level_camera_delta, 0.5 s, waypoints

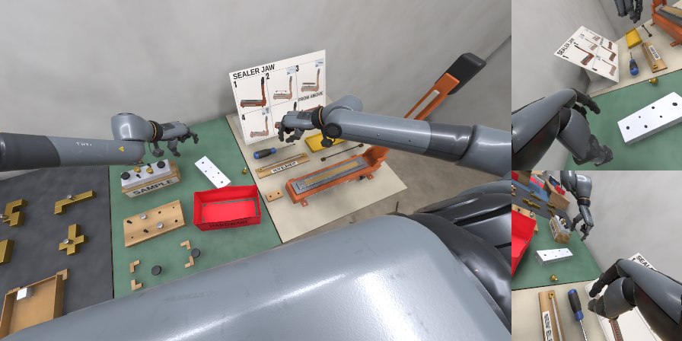R 106 541 441, -17 98 9, -87 -20 44, 0, tips 17 37 124, 24 56 125, 6 44 75, -13 40 67. L -260 584 436, 1 100 5, -61 5 -79, 42, tips 17 -7 123, 27 -87 125, 6 -44 75, -13 -40 67. Base. Camera 718, 0 87 50, 100 0 0

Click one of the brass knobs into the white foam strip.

R500500500t500500500i500500500m500500500r500500500 L435494502501459509487t500492500i499512500m500500499r500500500 B500500500
